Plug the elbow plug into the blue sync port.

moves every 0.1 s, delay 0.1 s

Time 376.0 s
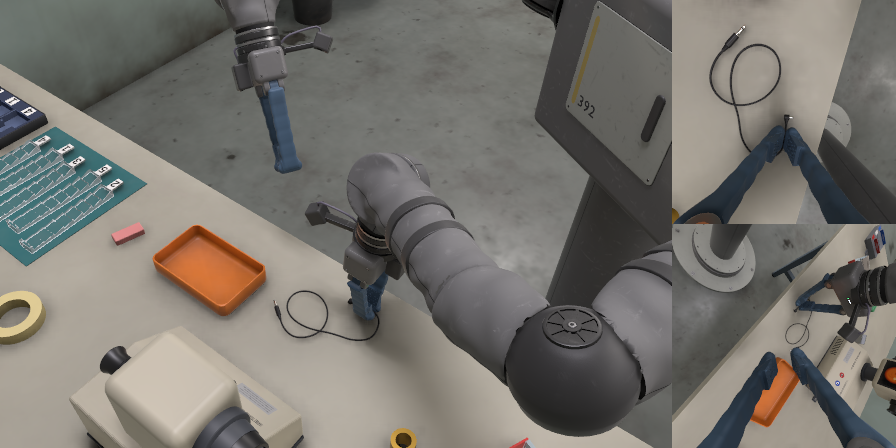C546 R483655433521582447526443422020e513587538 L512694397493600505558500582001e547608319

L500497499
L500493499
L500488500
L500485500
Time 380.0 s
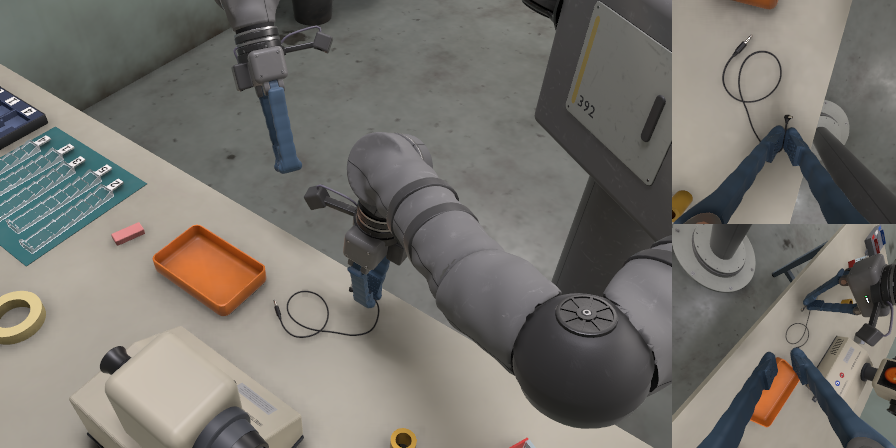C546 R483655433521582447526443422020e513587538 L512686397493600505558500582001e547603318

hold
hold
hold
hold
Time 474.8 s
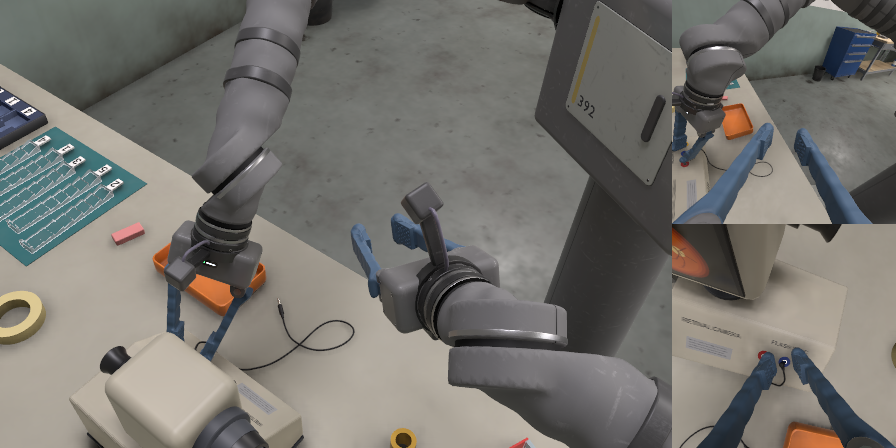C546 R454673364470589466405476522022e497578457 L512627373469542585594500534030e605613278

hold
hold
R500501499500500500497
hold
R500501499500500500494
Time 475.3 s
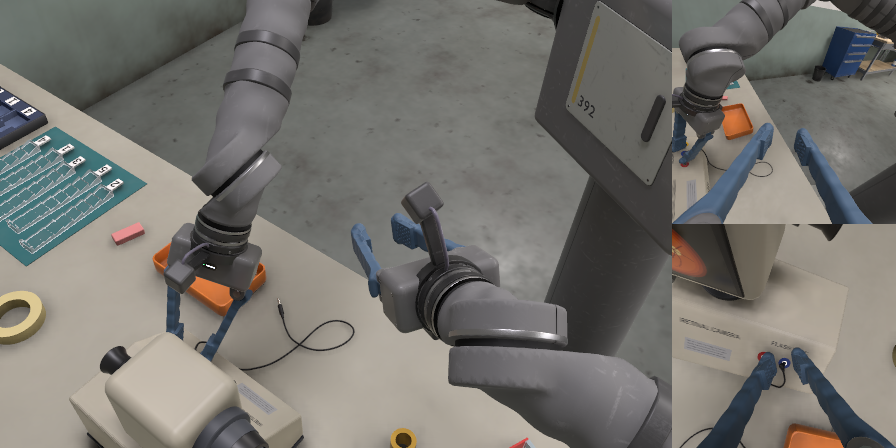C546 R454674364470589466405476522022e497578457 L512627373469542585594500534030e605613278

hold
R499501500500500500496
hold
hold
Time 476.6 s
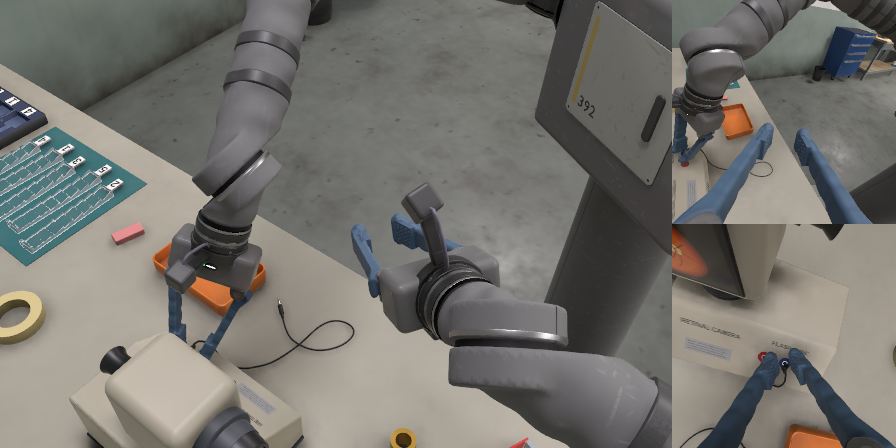C546 R454674364470589466405476522015e497578457 L512627373469542585594500534030e605613278

R501497501500500500497
R501498501
hold
hold
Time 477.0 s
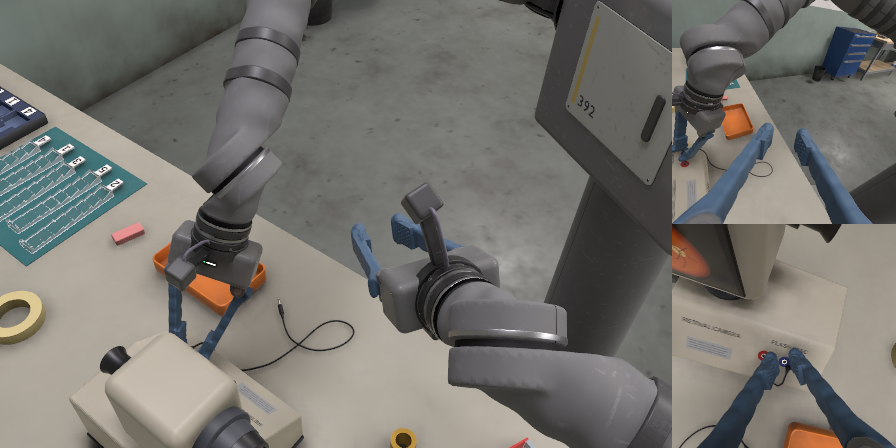C546 R454673364470589466405476522015e497578457 L512627373469542585594500534030e605613278

hold
hold
hold
R500498502499503499510
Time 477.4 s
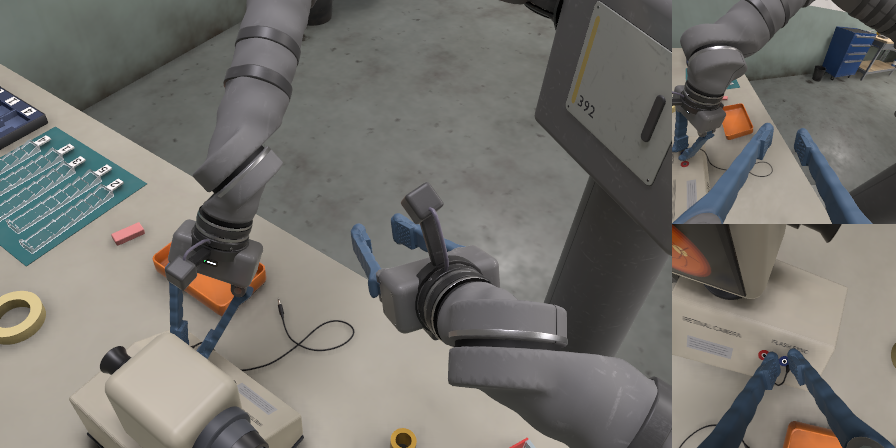C546 R454673364470589466405476522012e497577458 L512627373469542585594500534030e605613278

R501497504497506498500
R500497506494511496500
R499499506492514494500
R499501506491517493500
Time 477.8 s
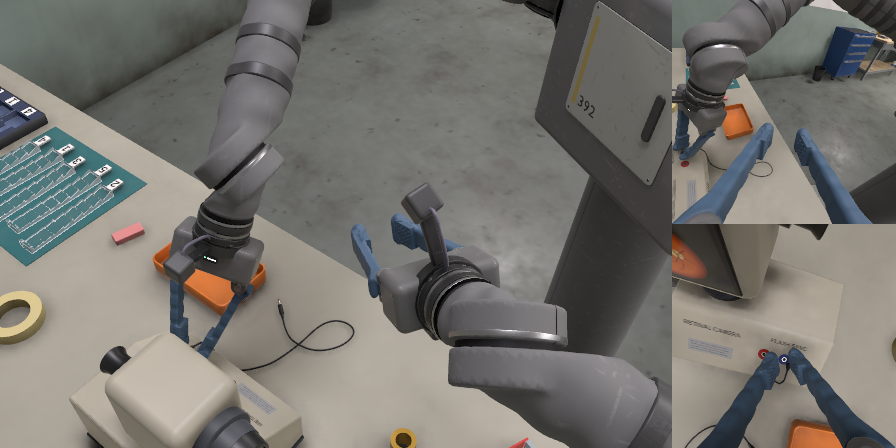C546 R454672366469589465407479529022e497577460 L512627373469542585594500534030e605613278

R499503506491518493500
R498503507490518493500
R498503507491517493500
R499502505493512495500
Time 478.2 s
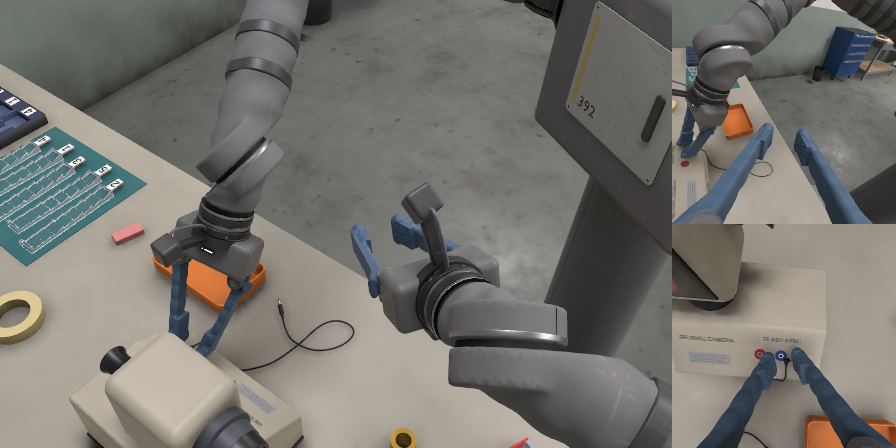C546 R454673367469587462412488546022e496577463 L512627373469542585594500534030e605613278

R499501502496507497500
hold
hold
R500500500
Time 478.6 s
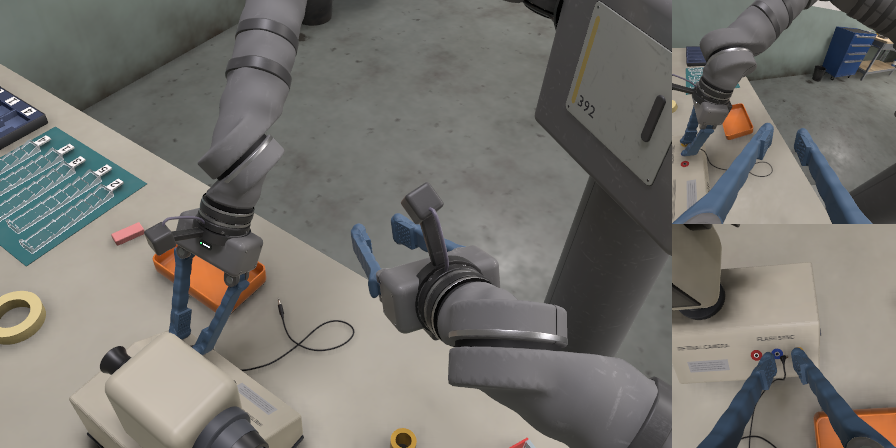C546 R453673368469586460417495555022e495578465 L512627373469542585594500534030e605613278

hold
R501501501499500500492
R506505507496502501500e498502512
R512510514493504503500e495507525
R516514519490506504500e492517536
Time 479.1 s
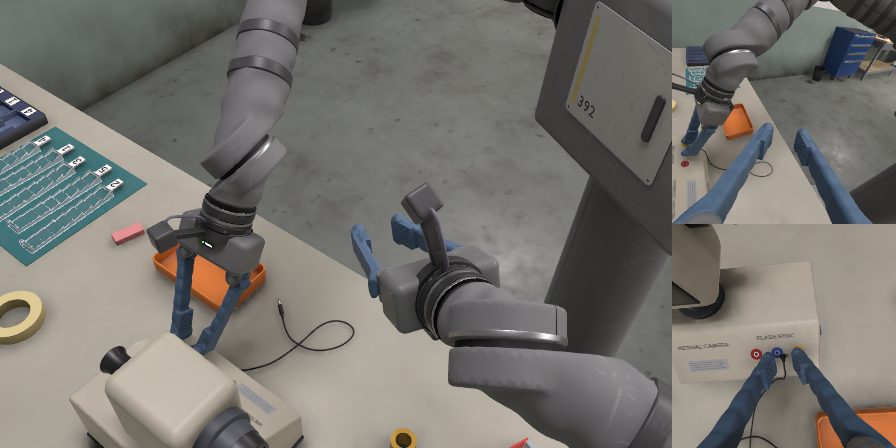C546 R454674369468585459417496556022e495578466 L512627373469542585594500534030e605613278

R518516519488505504500e490528542
R516518516488504505500e491534539
R513520512489503505500
R509521507491501505500
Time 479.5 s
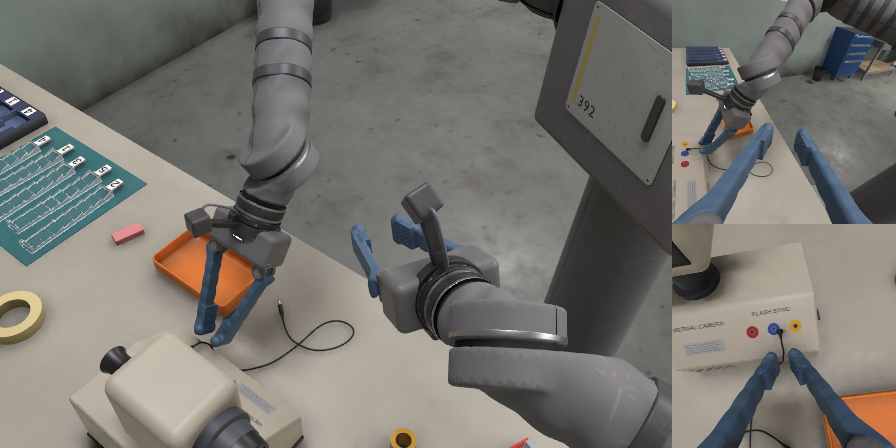C546 R459679375462579452421499561014e492585477 L512627373469542585594500534030e605613278

R506520503492500505500
R502517500494500504500
R498513497
R496511495
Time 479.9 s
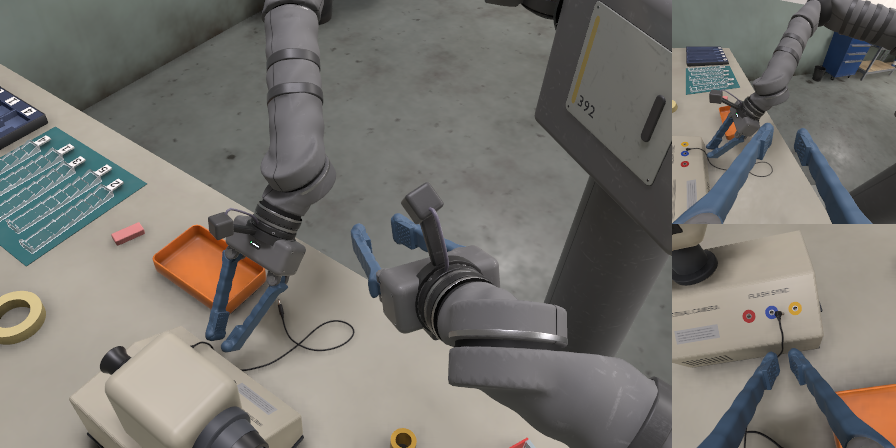C546 R461686376458572446421500562014e491597484 L512627373469542585594500534030e605613278

R495509494
hold
R498503497
hold
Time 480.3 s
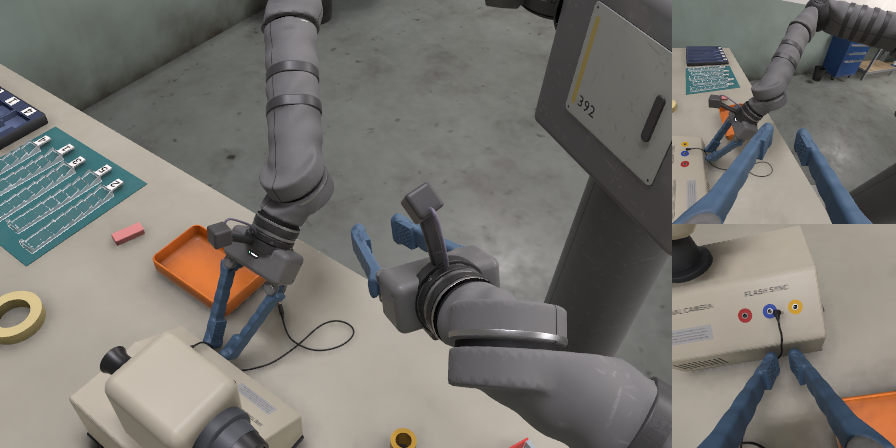C546 R460688375457572445421500562014e491599483 L512627373469542585594500534030e605613278

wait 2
R499500498
R498500497
R498499496
hold
R498499496500500500493
R498500496500500500493
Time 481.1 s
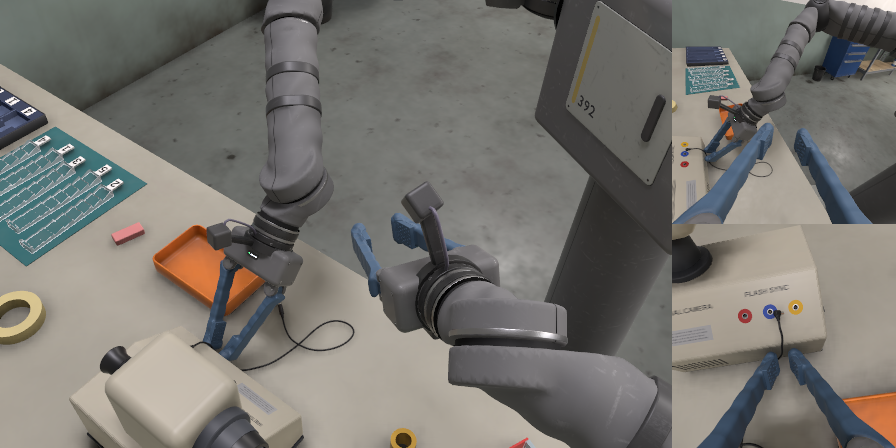C546 R460688375457572445421500562014e491600483 L512627374469542585594500534030e605613278

R498500496500500500493
hold
R497500498500500501495
hold
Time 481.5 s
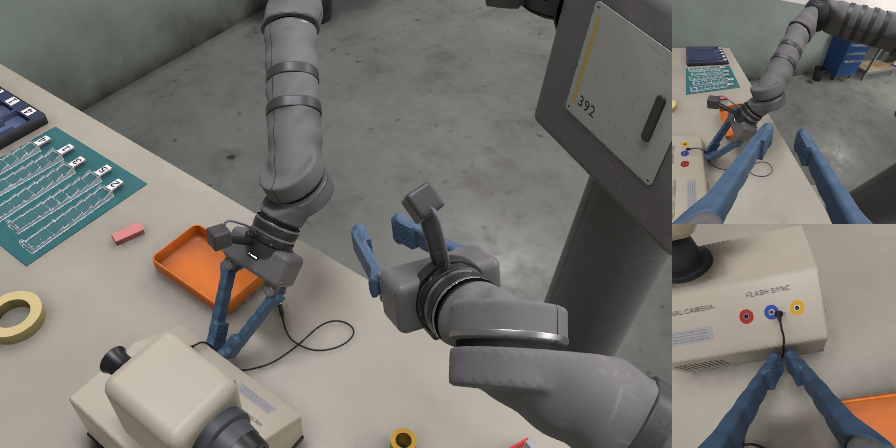C546 R460688374458572446421500562004e491599482 L513627373469542585594500534030e605613278

hold
hold
hold
hold
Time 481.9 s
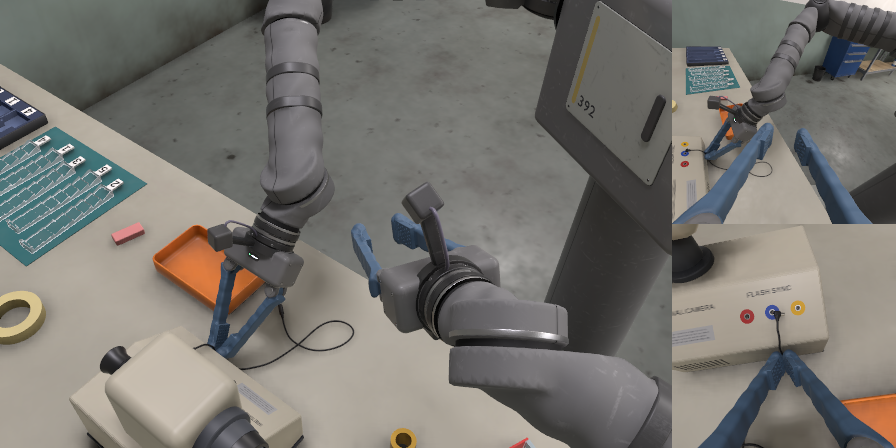C546 R460688374457572445421500561000e491600482 L513627373469542585594500534030e605613278

R499499500
R500499502
R501499504
R503498505
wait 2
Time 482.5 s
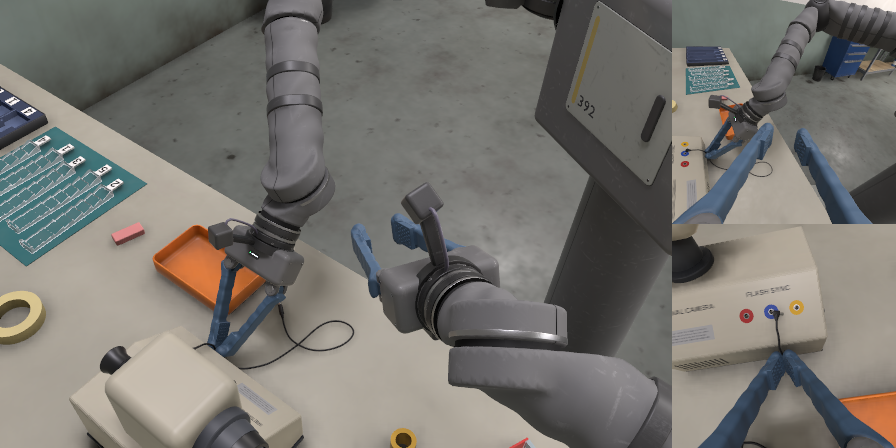C546 R460687375457572445421500562000e491600483 L512627373469542585594500534030e605613278

R501500501
hold
hold
R501496501
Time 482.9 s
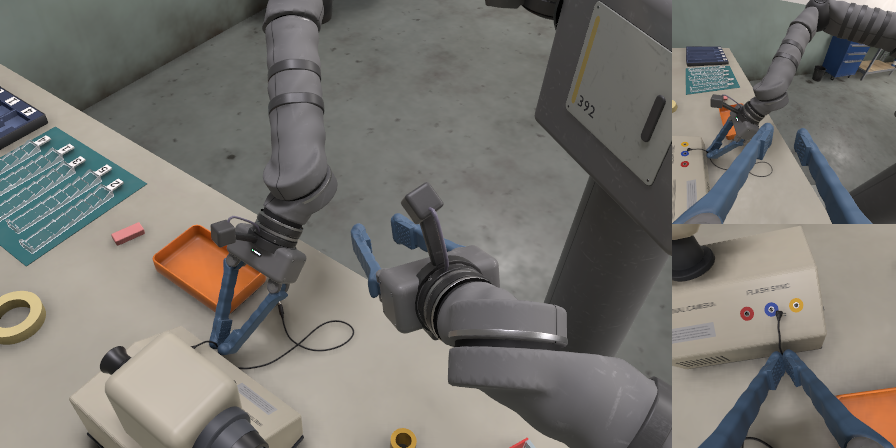C546 R461687375457572445421500562000e491599484 L512627373469542585594500534030e605613278

R501492501e500491501
R501489502e501488502
R501489502
R501492501
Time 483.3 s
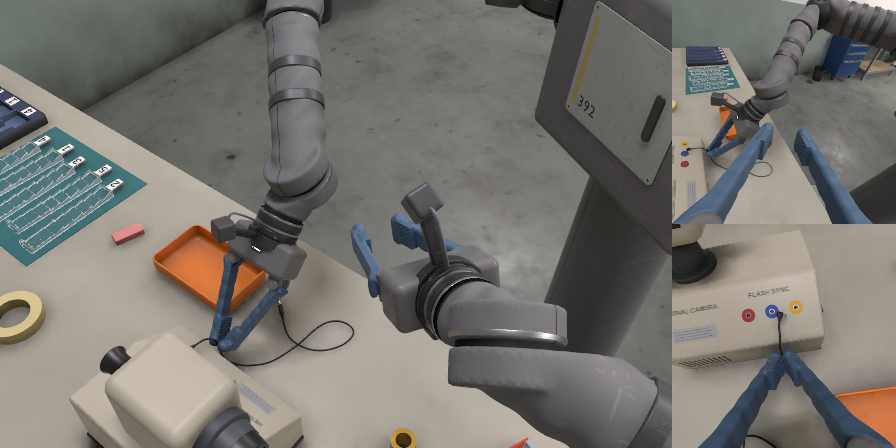C546 R461685376457572445421500562000e491598484 L512627373469542585594500534030e605613278

R501495501
hold
hold
hold
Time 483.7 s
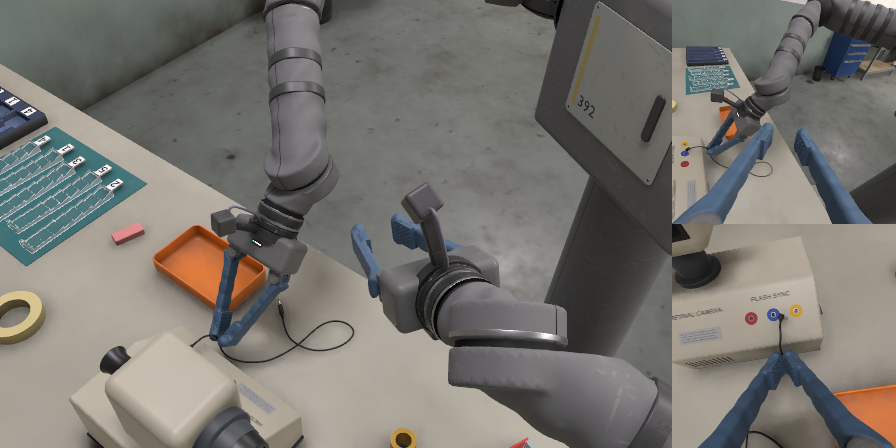C546 R461683376457572445421500562000e491596485 L512627373469542585594500534030e605613278

hold
R500490500
R501481501 L499500501501499499490
R501472501 L495498503505497493500
R502469502e503475506 L489497506510494486500
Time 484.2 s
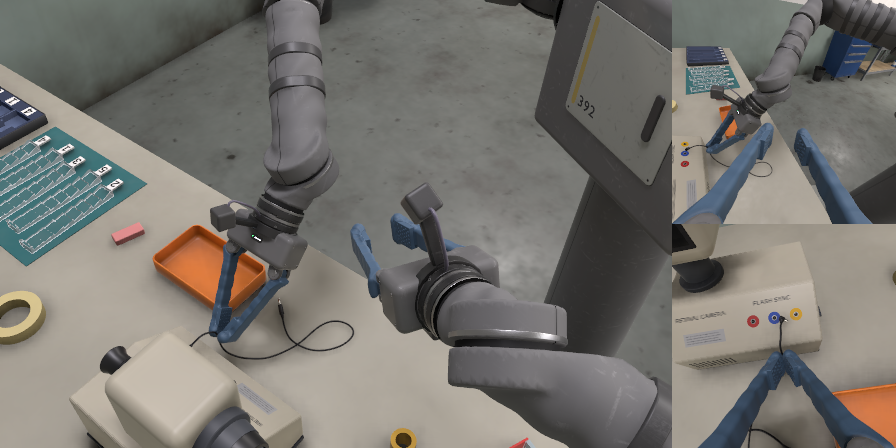C546 R461680376457572445421500562000e491594485 L512627373469542585594499534030e605613278

R503468504e504474507 L485496508513492480500
R504467507500502500500e505473509 L483496510515491477500
R507466511500503500500e506474512 L482495511516491476500
R509465515500505500500e507474515 L482495510516491476500
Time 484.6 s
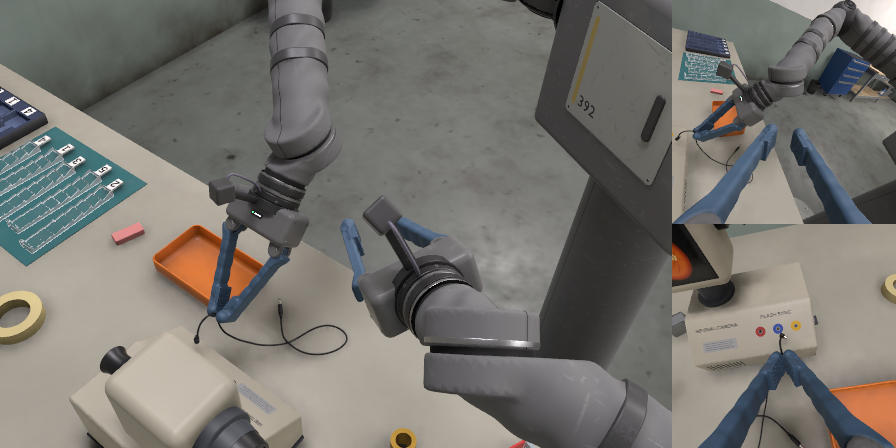C546 R462670378456572446422500562000e492587487 L508625376470537588588476540020e601614279

R512464520500506500500e508473518 L481495510516491476500
R514463524500508500500e510472520 L482496510516491476500
R516462526500509500500e511471521 L481496510516490476500
R517462528500510500500e513471521 L481495510516490476500
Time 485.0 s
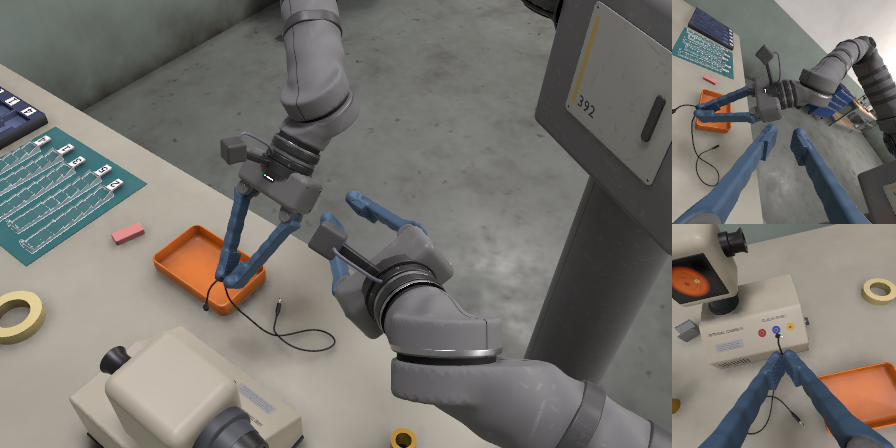C546 R466659384453571449426500567000e495579492 L502624379471529591574447541020e595616281

R517461528500510500500e514471521 L481495510516490476500
R517461529500510500500e515471521 L481495510516491476500
R517461528500510500500e516471520 L481495510516491476500
R517462529500510500500e518472520 L481495510516490476500
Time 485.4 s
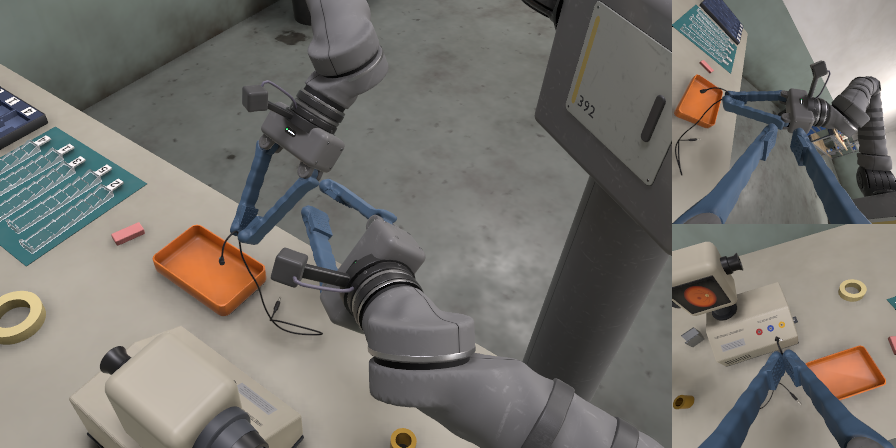C546 R472645394447571454435500576000e500568501 L496622383467521592550421535020e590618283

R517462529500510500500e519472519 L481495510516490476500
R517462529500510500500 L481495510516490476500
R517462529501509500500 L481495509516490476500
R517462528501509500500 L481496509516490476500
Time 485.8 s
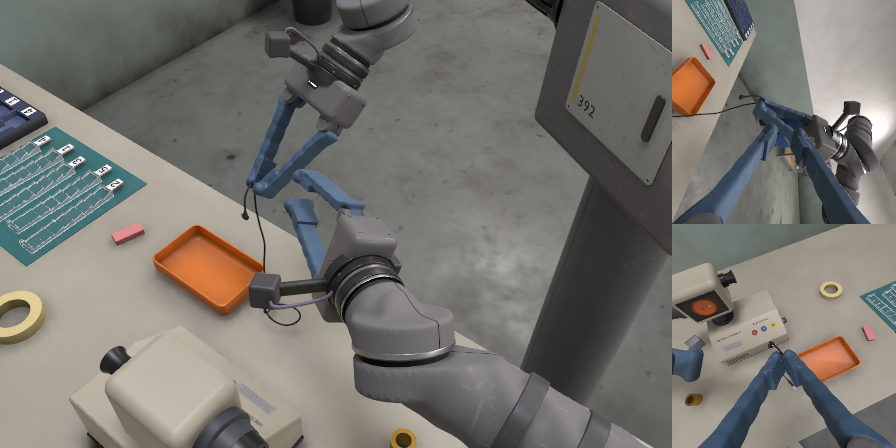C546 R477635402443571459442500581000e504562506 L490621385463515592527407526020e588619285

R517461528500510500500 L481496509516490476500
R516463527500510500500 L481496509516491476500
R512473520 L481496509517491476500
R507484512 L482496509516491477500
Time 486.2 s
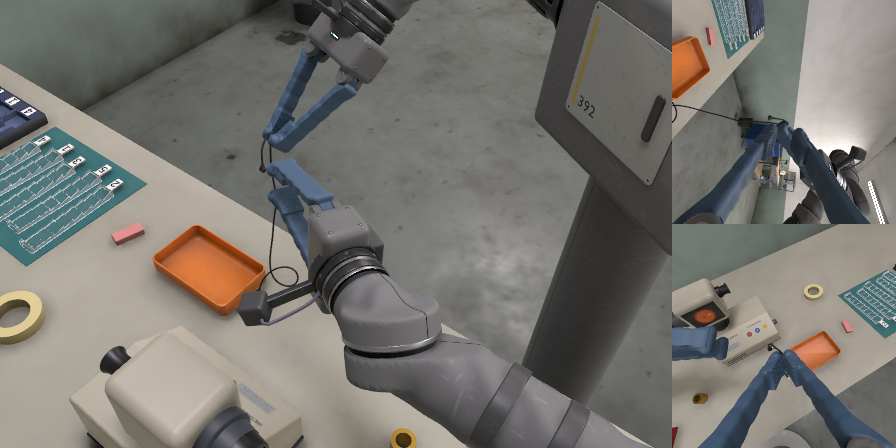C546 R482623410439570464450501587000e511555512 L485619388457510590500401511020e584619286

L487497506511493483500
L492498504506496490500
L497499502
hold
